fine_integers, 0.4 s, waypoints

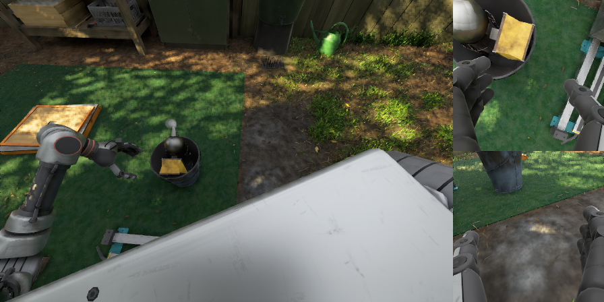R 192 -469 191, 75 63 -22, 64 -77 -3, 126, tips 0 -75 145, 23 74 147, 0 74 147, -23 74 147. L 518 223 431, -6 -43 -90, -99 16 -2, 92, tips 0 56 145, 23 -54 147, 0 -54 147, -23 -54 147. Camera 113 -25 996, 48 -19 -85, -37 -93 0
19232,-46905,19132,-20403,-7098,-16076,12610,0,-7530,14509,2303,7363,14674,0,7363,14674,-2303,7363,14674,51801,22257,43084,17913,-21211,4302,9238,0,5596,14498,2303,-5437,14665,0,-5412,14661,-2303,-5398,14669

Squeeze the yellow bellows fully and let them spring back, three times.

19230,-46907,19117,-20409,-7091,-16076,12610,0,-7528,14510,2303,7360,14675,0,7360,14675,-2303,7360,14675,51666,22930,43830,17885,-20720,4508,9187,0,5613,14500,2303,-5408,14670,0,-5392,14660,-2303,-5415,14711
